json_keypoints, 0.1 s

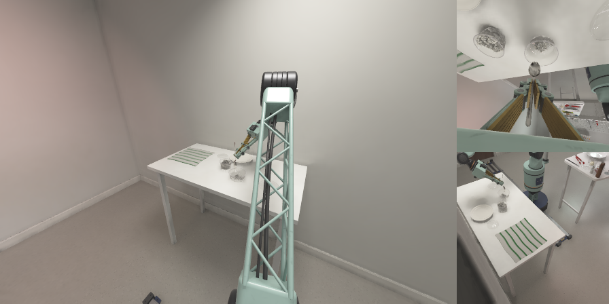R 408 -679 1078, 39 65 -65, -86 51 -1, 6. Base. Camera 25 130 1474, 45 -80 -39, -87 -49 0
{"arm": {"points": [360.9, -756.7, 1156.7, 418.5, -685.0, 1078.5, 396.5, -672.0, 1078.4]}, "base": [0.0, 0.0, 0.000]}

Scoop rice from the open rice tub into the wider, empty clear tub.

{"arm": {"points": [406.5, -764.4, 1174.5, 455.4, -695.8, 1088.5, 437.8, -686.3, 1088.4]}, "base": [0.2, 0.1, 0.000]}
